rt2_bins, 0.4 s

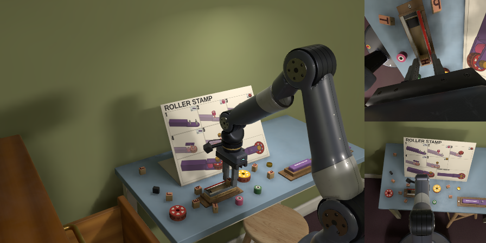R 457 -111 53, -1 0 -100, 95 -33 -1, 33. Base. Camera -54 778 743, 57 -70 -42, -78 -63 0

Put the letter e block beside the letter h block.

0 129 128 140 128 128 129 179 128 128 128
